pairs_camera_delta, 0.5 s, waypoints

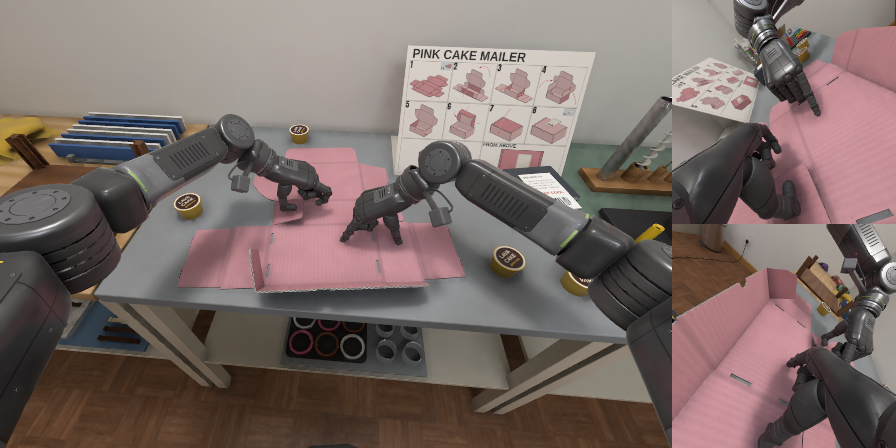R 73 32 635, -1 65 76, -100 -4 2, 72, tips 15 -13 123, 15 104 124, 7 43 75, -10 40 66, -22 39 60. L -66 -36 686, 13 65 75, -98 18 1, 26, tips 17 -18 107, 16 -75 108, 6 -44 74, -9 -40 66, -21 -39 59. Base. Head -3 39. Camera 1265, 1 -67 -74

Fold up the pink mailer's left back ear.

R: position x=+1 y=+19 z=+13 rotation rx=-1.1 ry=+0.3 rz=-0.5 grip=-15 thumb thumb_x=+7 thumb_y=+19 thumb_z=+5 index index_x=+3 index_y=-12 index_z=+3 middle middle_x=+0 middle_y=+0 middle_z=+0 ring ring_x=+0 ring_y=+0 ring_z=+0 little little_x=+0 little_y=+0 little_z=+0 | L: position x=-54 y=-19 z=-28 rotation rx=-0.1 ry=+0.0 rz=+0.0 grip=+1 thumb thumb_x=+0 thumb_y=+0 thumb_z=+0 index index_x=-1 index_y=+0 index_z=+0 middle middle_x=+0 middle_y=+0 middle_z=-1 little little_x=-1 little_y=+0 little_z=+1 | base forward=+0 left=+0 turn_left=+0.0
